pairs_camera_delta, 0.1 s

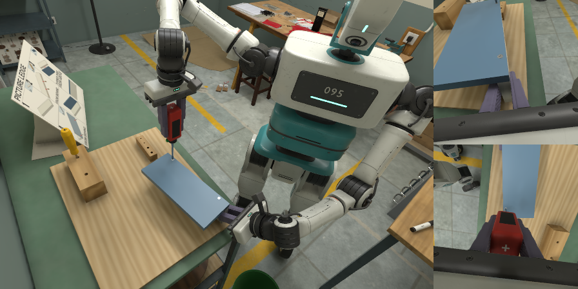R -132 -46 743, -11 70 71, -77 39 -50, 42. L -2 209 804, -66 -2 75, 67 -48 57, 18. Base. Camera 757, 10 -70 -70

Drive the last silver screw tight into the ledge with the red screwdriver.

R: position x=-2 y=+6 z=+7 rotation rx=-0.2 ry=+1.0 rz=+0.6 grip=-10 | L: position x=+0 y=+1 z=-1 rotation rx=-0.1 ry=+0.1 rz=+0.1 grip=-18 | base forward=+0 left=+0 turn_left=+0.0
